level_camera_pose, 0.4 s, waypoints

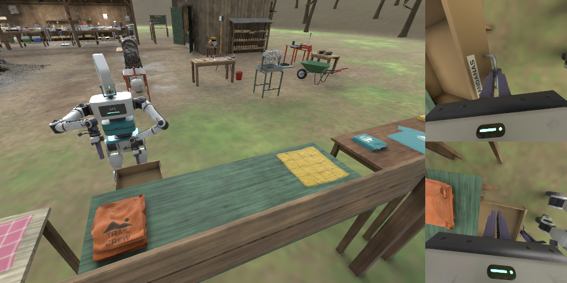R -795 873 1100, 7 98 -20, -35 21 91, 6. L -660 1179 1333, 16 90 -41, -33 44 83, 10. Base. Camera 1884, 0 55 83, 100 -1 0
R301718525507598480465521591006 L335795583516590459467544583010 B500500500

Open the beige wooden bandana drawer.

R301718525507598479464522591008 L335795583515590460467543584026 B501500500
